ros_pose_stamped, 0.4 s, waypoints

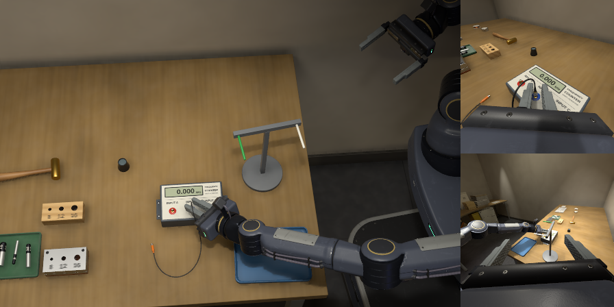R 280 -269 1192, 89 40 -22, 41 -91 1, 110. L 774 -137 869, 56 -71 -43, -81 -58 -10, 17. Camera 830 564 2423, -10 -47 -88, -98 20 1
right_pose: {position: {x: 0.2802, y: -0.2693, z: 1.1918}, orientation: {x: -0.763, y: -0.169, z: -0.611, w: 0.126}}
right_gripper: {position: 0.1100}
left_pose: {position: {x: 0.7741, y: -0.1373, z: 0.8686}, orientation: {x: 0.740, y: -0.411, z: 0.492, w: 0.203}}
left_gripper: {position: 0.0169}

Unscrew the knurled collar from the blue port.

right_pose: {position: {x: 0.2801, y: -0.2696, z: 1.1917}, orientation: {x: -0.763, y: -0.169, z: -0.611, w: 0.126}}
left_pose: {position: {x: 0.7747, y: -0.1357, z: 0.8684}, orientation: {x: 0.710, y: -0.455, z: 0.489, w: 0.223}}
left_gripper: {position: 0.0014}
